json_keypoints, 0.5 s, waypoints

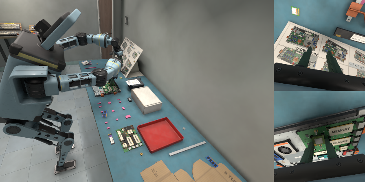R 532 52 34, -31 0 -95, 1 -100 0, 32. L 713 284 132, 30 5 -95, -17 99 0, 43. Base. Camera 254 -980 713, 39 72 -58, 90 -42 9
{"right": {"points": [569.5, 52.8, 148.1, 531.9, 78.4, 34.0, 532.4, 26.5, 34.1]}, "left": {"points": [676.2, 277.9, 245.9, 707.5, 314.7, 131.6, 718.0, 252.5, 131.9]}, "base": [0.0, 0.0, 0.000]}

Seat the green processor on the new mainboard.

{"right": {"points": [569.1, 52.9, 147.0, 531.6, 86.3, 32.9, 532.3, 18.8, 32.9]}, "left": {"points": [676.8, 277.8, 246.5, 707.8, 314.8, 132.1, 718.5, 252.6, 132.3]}, "base": [0.2, 0.4, 0.000]}
